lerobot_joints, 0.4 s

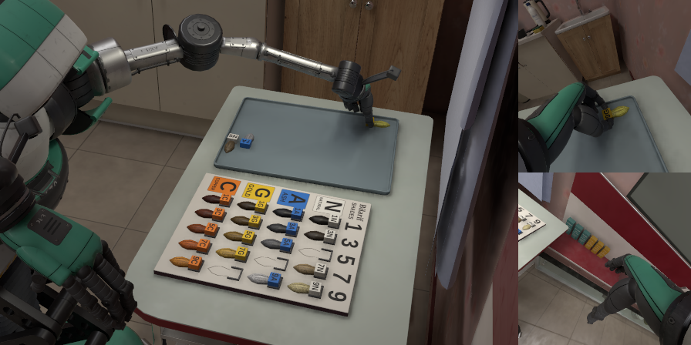R joints 142 83 -74 114 -84 104 -148, 420 -350 328, 0 0 -100, 100 0 0, 96, tips 15 -12 123, 21 106 124, 4 106 125, -13 107 122, -28 104 102. L joints 114 49 -120 48 65 -70 116, 674 603 24, 32 11 -94, 19 -98 -5, 9, tips 15 -30 124, 15 -65 125, 6 -43 73, -10 -40 66, -21 -39 59. Torso joints 138. Base. Camera 752 -830 950, -19 76 -62, 97 26 2
{"right_j1.pos": 141.8, "right_j2.pos": 82.6, "right_j3.pos": -74.2, "right_j4.pos": 113.5, "right_j5.pos": -84.0, "right_j6.pos": 103.7, "right_j7.pos": -148.3, "right_grip.pos": 100, "right_thumb_x.pos": 15.0, "right_thumb_y.pos": -12.0, "right_thumb_z.pos": 123.1, "right_index_x.pos": 21.1, "right_index_y.pos": 105.6, "right_index_z.pos": 124.2, "right_middle_x.pos": 4.0, "right_middle_y.pos": 106.3, "right_middle_z.pos": 125.3, "right_ring_x.pos": -12.5, "right_ring_y.pos": 106.7, "right_ring_z.pos": 121.6, "right_little_x.pos": -28.1, "right_little_y.pos": 104.4, "right_little_z.pos": 102.2, "left_j1.pos": 114.5, "left_j2.pos": 48.7, "left_j3.pos": -119.6, "left_j4.pos": 48.0, "left_j5.pos": 64.9, "left_j6.pos": -69.8, "left_j7.pos": 116.3, "left_grip.pos": 9, "left_thumb_x.pos": 15.1, "left_thumb_y.pos": -30.1, "left_thumb_z.pos": 124.1, "left_index_x.pos": 15.4, "left_index_y.pos": -65.2, "left_index_z.pos": 124.9, "left_middle_x.pos": 5.9, "left_middle_y.pos": -43.1, "left_middle_z.pos": 73.3, "left_ring_x.pos": -9.6, "left_ring_y.pos": -40.5, "left_ring_z.pos": 65.6, "left_little_x.pos": -21.1, "left_little_y.pos": -39.4, "left_little_z.pos": 58.8, "t1.pos": 137.6, "forward.pos": 0.0, "left.pos": 0.0, "turn_left.pos": 0.0}

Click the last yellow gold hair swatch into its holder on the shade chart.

{"right_j1.pos": 141.8, "right_j2.pos": 82.6, "right_j3.pos": -74.2, "right_j4.pos": 113.6, "right_j5.pos": -84.0, "right_j6.pos": 103.8, "right_j7.pos": -148.3, "right_grip.pos": 100, "right_thumb_x.pos": 14.9, "right_thumb_y.pos": -12.0, "right_thumb_z.pos": 123.1, "right_index_x.pos": 21.1, "right_index_y.pos": 105.6, "right_index_z.pos": 124.2, "right_middle_x.pos": 3.9, "right_middle_y.pos": 106.3, "right_middle_z.pos": 125.3, "right_ring_x.pos": -12.6, "right_ring_y.pos": 106.7, "right_ring_z.pos": 121.6, "right_little_x.pos": -28.2, "right_little_y.pos": 104.3, "right_little_z.pos": 102.2, "left_j1.pos": 120.1, "left_j2.pos": 54.1, "left_j3.pos": -118.8, "left_j4.pos": 58.3, "left_j5.pos": 62.3, "left_j6.pos": -71.8, "left_j7.pos": 113.9, "left_grip.pos": 0, "left_thumb_x.pos": 17.3, "left_thumb_y.pos": -51.6, "left_thumb_z.pos": 116.3, "left_index_x.pos": 18.3, "left_index_y.pos": -44.8, "left_index_z.pos": 117.4, "left_middle_x.pos": 5.9, "left_middle_y.pos": -43.1, "left_middle_z.pos": 69.0, "left_ring_x.pos": -9.6, "left_ring_y.pos": -40.4, "left_ring_z.pos": 61.3, "left_little_x.pos": -20.2, "left_little_y.pos": -39.5, "left_little_z.pos": 55.1, "t1.pos": 137.6, "forward.pos": 0.1, "left.pos": 0.0, "turn_left.pos": 0.0}
